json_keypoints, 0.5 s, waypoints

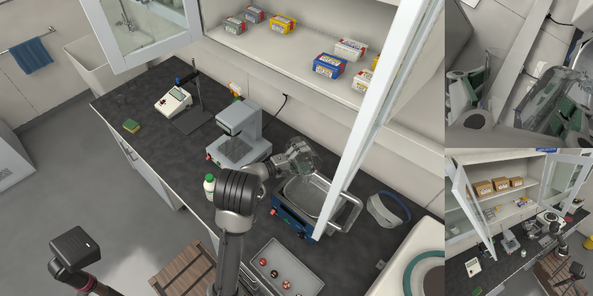R 881 86 285, 91 -42 0, -8 -16 -98, 106. Camera 231 -255 1219, 37 52 -77, 73 -67 -10
{"arm": {"points": [771.7, 135.7, 285.2, 885.7, 96.0, 347.1, 875.8, 75.3, 222.8]}}

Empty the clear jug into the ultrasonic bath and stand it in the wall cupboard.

{"arm": {"points": [765.3, 125.9, 283.7, 874.5, 77.3, 341.7, 874.4, 74.7, 227.8]}}
